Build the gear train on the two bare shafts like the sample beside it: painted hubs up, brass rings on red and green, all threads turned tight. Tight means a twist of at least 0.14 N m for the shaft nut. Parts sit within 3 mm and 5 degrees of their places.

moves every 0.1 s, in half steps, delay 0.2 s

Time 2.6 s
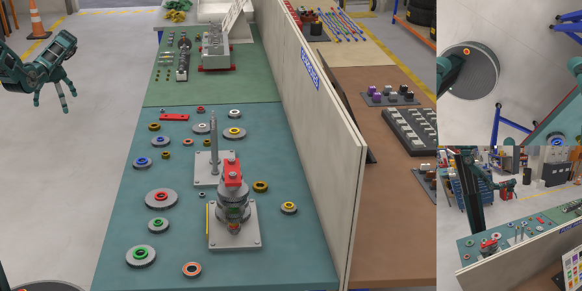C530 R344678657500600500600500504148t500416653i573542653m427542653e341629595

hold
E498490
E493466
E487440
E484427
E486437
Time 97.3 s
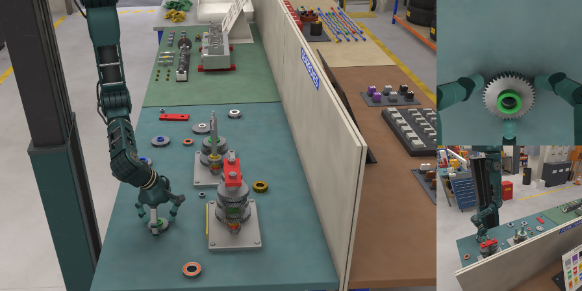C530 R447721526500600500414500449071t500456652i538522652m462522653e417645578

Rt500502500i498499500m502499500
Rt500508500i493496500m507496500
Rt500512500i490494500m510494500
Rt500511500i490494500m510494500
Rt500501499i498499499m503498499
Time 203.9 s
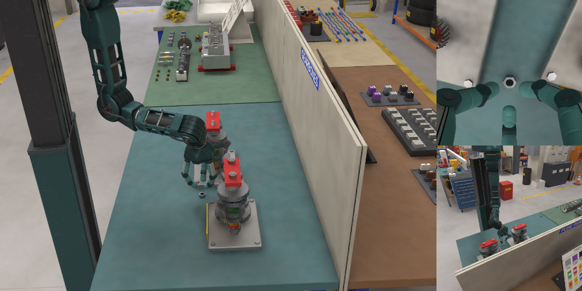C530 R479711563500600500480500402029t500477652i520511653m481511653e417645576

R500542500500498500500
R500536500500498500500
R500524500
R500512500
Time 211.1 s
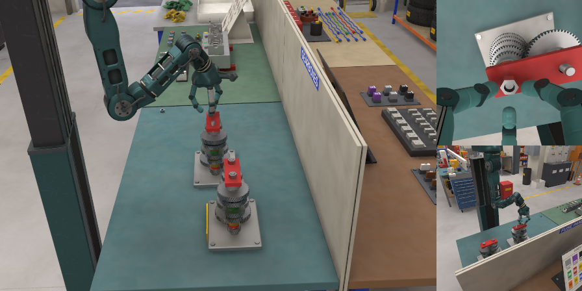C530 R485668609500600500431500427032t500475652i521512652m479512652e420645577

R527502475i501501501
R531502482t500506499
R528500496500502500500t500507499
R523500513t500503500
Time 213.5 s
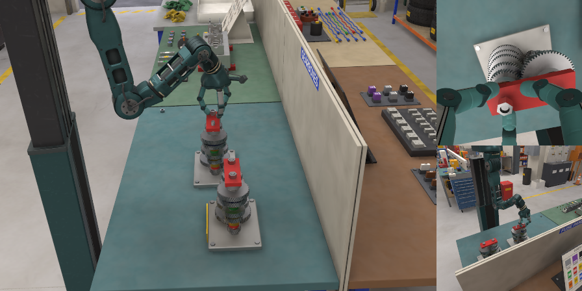C530 R493669608500600500431500428035t500477652i521512653m474515654e427644579

R480500519
R471500506m501500500
R466500494
R467502486
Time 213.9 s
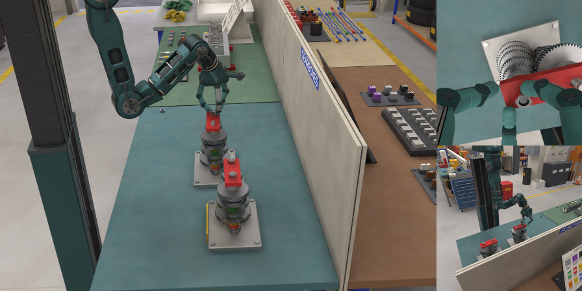C530 R489669613501600500431501428034t500476652i526515654m480511652e425644579

R477500480i494496498
R491500474i494497498
R505502470i498499499
R516502474
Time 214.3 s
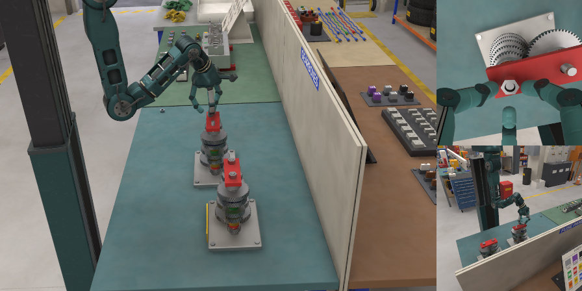C530 R485669608500600501431501428032t500474653i520512652m480512652e420645576

R527502475i501501500
R529502482t500506498
R528500498t500506498
R523498507
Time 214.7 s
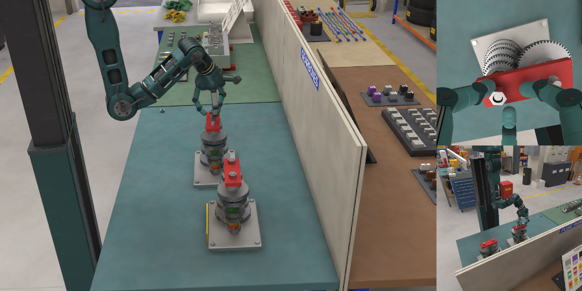C530 R490669605500600501431500428032t500475653i521512652m480512652e423645577

R510500507t500499500
hold
R503500505
hold
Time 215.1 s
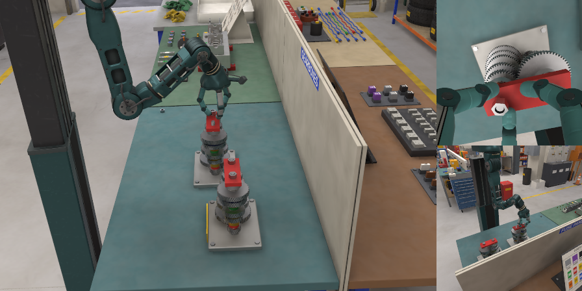C530 R492669605500600500431500428033t500476652i521512652m478513653e426644578

R503500505m502499499
R506500514
R511500526
R507500533m504498499
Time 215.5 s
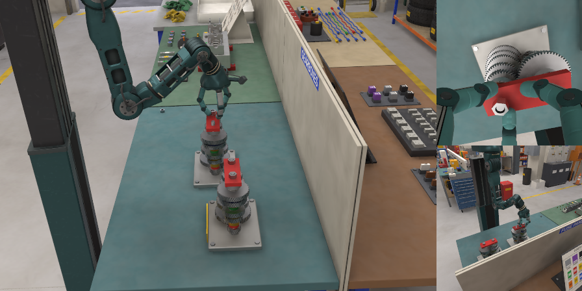C530 R493669607499600500431500428035t500476652i521512652m475514653e426644578

R498500533m507496498
R488500526m508496497
R477500514m503498499
R470500501m499500500
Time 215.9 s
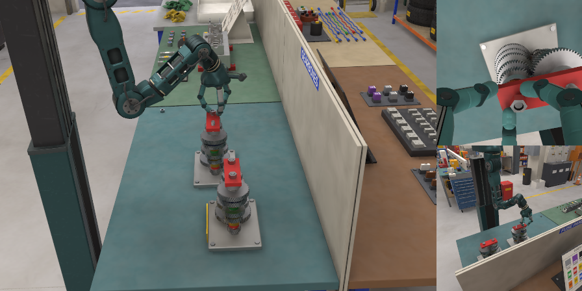C530 R492669612500600500431500428031t500476652i521512652m480511652e426644579

R467500492m498501501
R469502484i496497499
R479502479i494497499
R495500474
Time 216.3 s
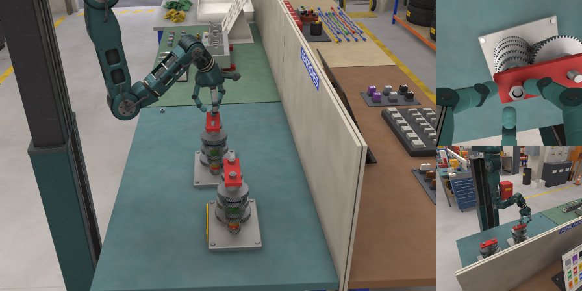C530 R486669611500600500431500428034t500476652i524514653m480512652e421645577

R509500471i499499500
R520502475t500501500i501500500
R526502477t500505499
R529502488t500506499
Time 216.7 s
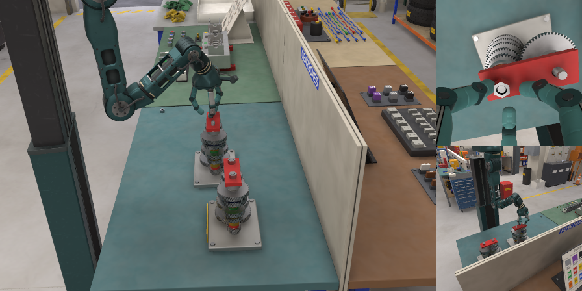C530 R487669606500600501431501428034t500471653i520512652m479512652e420645576

R529500502t500506499
R522498517t500502500
R515500527t500499500
R508500536
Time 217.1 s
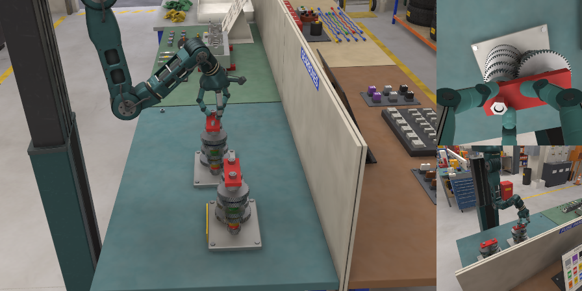C530 R493669606499600500431500428033t500477652i521512652m477513653e426644578

R500500535m506497498
R488500526m507496498
R477500514m503498499
R468500501m501500500
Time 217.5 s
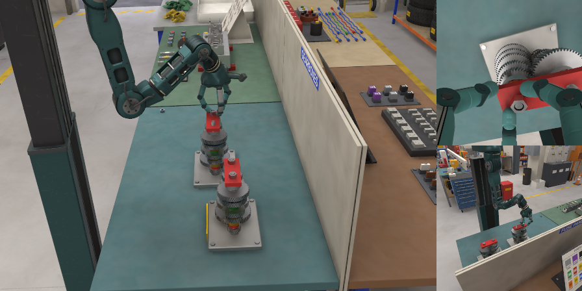C530 R492669612500600500431500428032t500476652i521512652m479512652e426644579

R465500491m499501500
R469500484i496497499
R479500479i494497498
R495502474
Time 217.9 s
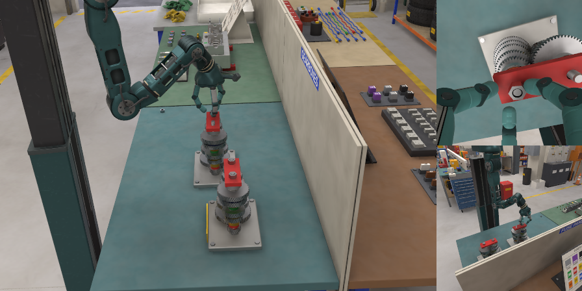C530 R486669611500600501431501428034t500476652i524514653m479512652e421645577

R509502471i499500500
R521500473
R528502477
R529502488t500506498
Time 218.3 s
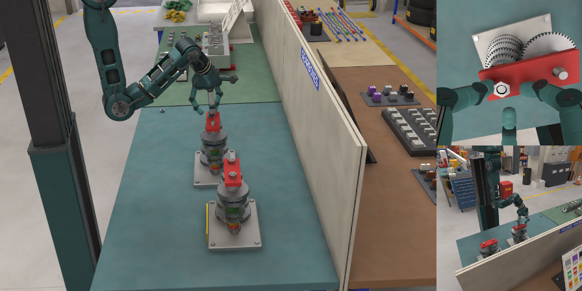C530 R487669606500600501431501428035t500471654i521512652m479512652e420645576

R527500502t500506498
R522500517t500502500
R514500529t500499500
R508500536
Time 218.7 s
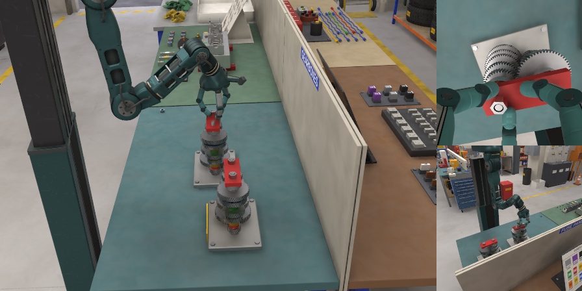C530 R493669606499600500431500428033t500477652i521512652m477513653e426644578

R500502534t500499500m506497499
R488500526m506496499
R477500514m503498499
R468500501m501500500
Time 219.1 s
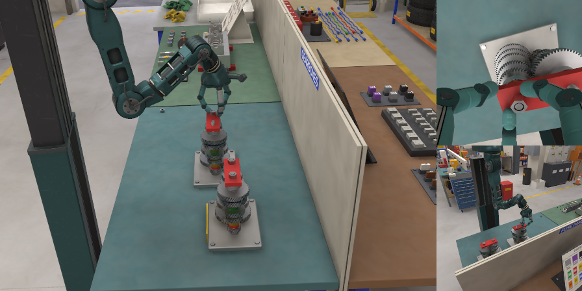C530 R492669613500600500431500428032t500476652i521512652m479512653e426644579

R465500491m499500500
R469500484
R479500479i495497498
R495502474
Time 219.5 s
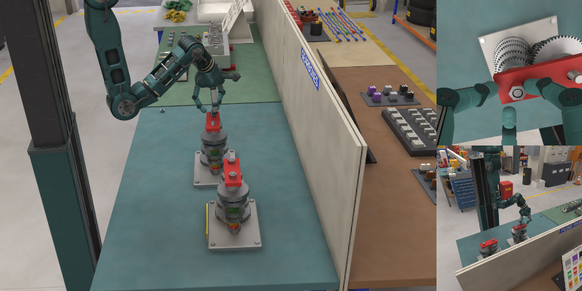C530 R486669611500600500431501428034t500476652i524514653m479512652e421645577

R509502471
R521500473i500500501
R526502477i501500500
R529502488t500506499
